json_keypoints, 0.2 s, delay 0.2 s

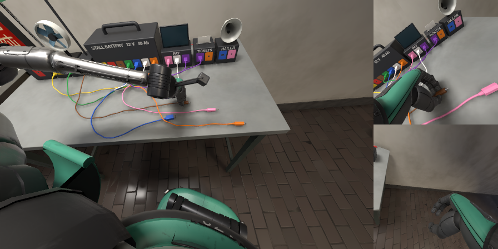R 394 -386 360, 1 1 -100, 96 -27 0, 24, tips 15 27 124, 24 66 125, 6 66 125, -10 40 66, -21 39 59. L 474 198 14, 8 -7 -99, -93 -37 -5, 7, tips 15 -35 123, 24 -58 125, 6 -56 125, -10 -40 59, -21 -40 53. Base. Head 21 46. Camera 162 29 385, 48 25 -84, 35 -93 -8
{"right": {"points": [392.7, -387.2, 479.6, 372.5, -380.0, 359.5, 414.6, -391.7, 359.7], "thumb": [15.2, 27.2, 124.3], "index": [23.7, 65.5, 124.9], "middle": [6.3, 66.3, 125.1], "ring": [-9.8, 40.2, 66.0], "little": [-21.3, 39.1, 59.4]}, "left": {"points": [464.1, 205.5, 133.8, 461.5, 192.6, 13.8, 486.3, 202.6, 15.2], "thumb": [15.0, -34.9, 123.5], "index": [24.0, -57.7, 124.8], "middle": [5.6, -55.7, 124.5], "ring": [-9.6, -40.0, 58.8], "little": [-21.2, -39.7, 53.4]}, "base": [0.0, 0.0, 0.000], "head": [0.371, 0.801]}

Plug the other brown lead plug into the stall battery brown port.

{"right": {"points": [393.4, -386.8, 479.5, 373.0, -379.6, 359.5, 415.3, -391.3, 359.6], "thumb": [15.2, 26.8, 124.0], "index": [23.8, 65.9, 124.7], "middle": [6.3, 67.0, 124.8], "ring": [-9.8, 39.9, 65.6], "little": [-21.0, 39.1, 59.3]}, "left": {"points": [460.5, 236.8, 180.5, 464.8, 225.8, 60.7, 480.1, 238.7, 61.7], "thumb": [16.0, -50.9, 117.6], "index": [22.4, -49.9, 121.8], "middle": [5.4, -48.6, 121.3], "ring": [-9.7, -40.9, 57.3], "little": [-21.4, -41.2, 50.9]}, "base": [0.0, 0.1, 0.000], "head": [0.369, 0.801]}
